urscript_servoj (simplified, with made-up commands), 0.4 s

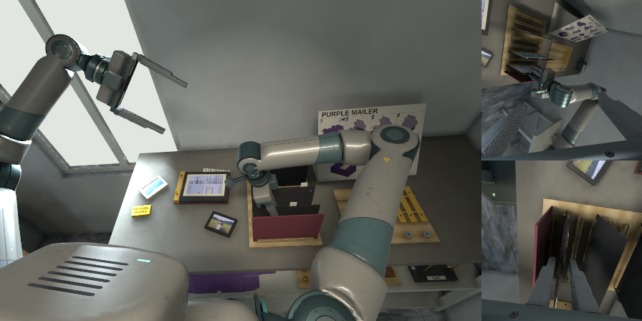R joints 95 44 -101 126 90 -97 -2, 467 -259 152, -7 -26 -96, 99 -11 -4, 23. L joints 96 29 -63 81 134 -81 -104, 597 -3 513, -24 -80 -54, 35 -60 72, 126. Torso joints 732. Base. Camera 19 -142 907, 67 -3 -74, -12 -99 -6
right: servoj([1.6623, 0.7763, -1.7622, 2.2032, 1.5714, -1.6962, -0.0395])
right: rq_move(210)
left: servoj([1.6820, 0.5004, -1.0987, 1.4124, 2.3330, -1.4096, -1.8085])
left: rq_move(4)
set_torso([0.732])
set_base([0.000, 0.000, 0.0000])

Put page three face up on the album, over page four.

right: servoj([1.6343, 0.7849, -1.7759, 2.2042, 1.5342, -1.6804, -0.0430])
right: rq_move(255)
set_base([0.000, 0.000, 0.0002])
